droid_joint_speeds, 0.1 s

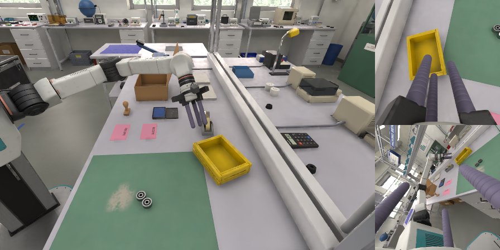R joints 112 81 99 142 140 26 -29, 400 -43 330, 25 97 -7, 96 -26 -12, 116. L joints 136 76 54 70 96 79 -56, 684 624 160, 61 -25 -75, -38 -92 0, 39. Torso joints 585. Camera 1031 142 576, -52 62 -58, 76 65 2

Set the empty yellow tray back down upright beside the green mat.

[0.00, 0.00, 0.00, 0.00, 0.00, 0.00, 0.00, 0.00, 0.16, 0.10, 0.01, 0.05, -0.16, 0.19, -0.05, 0.66, 0.000]
